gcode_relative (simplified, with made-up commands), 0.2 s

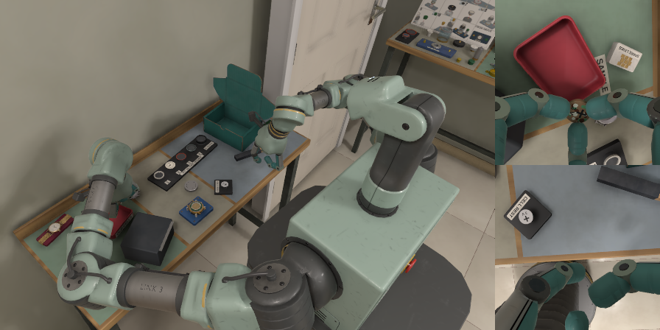R 427 -174 121, 31 4 -95, -47 -86 -19, 10, tips 0 0 147, 17 9 109, -17 9 108. L 610 217 79, 26 1 -97, 90 35 24, 17, tips 0 17 133, 14 -8 134, -14 -8 132. Base. Camera -68 442 918, 46 -52 -72, -71 -70 5

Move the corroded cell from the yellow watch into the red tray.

T1 G91 G1 X0.0 Y0.0 Z0.0 A0.0 B0.0 C0.0 S10.0
T2 G91 G1 X5.0 Y13.6 Z-15.3 A-0.1 B0.8 C-0.6 S2.2
